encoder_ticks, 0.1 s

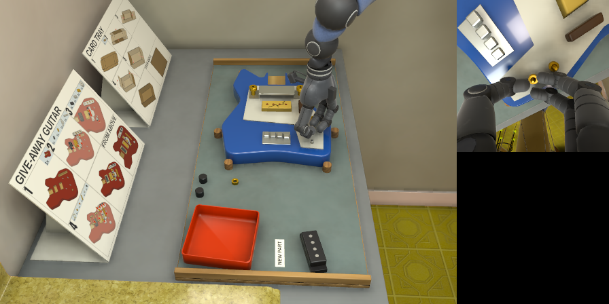R joints 126 42 -128 119 -67 18 -87, 668 -254 66, -1 0 -100, -36 -93 0, 5, tips 0 -16 159, 15 15 161, -15 6 158. Torso joints 544. Base. Camera 490 762 911, 29 -68 -67, -93 -35 -5
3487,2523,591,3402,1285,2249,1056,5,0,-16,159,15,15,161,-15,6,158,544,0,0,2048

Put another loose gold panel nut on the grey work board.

3491,2523,593,3401,1282,2254,1057,0,0,-11,156,15,9,158,-15,6,158,544,0,0,2048
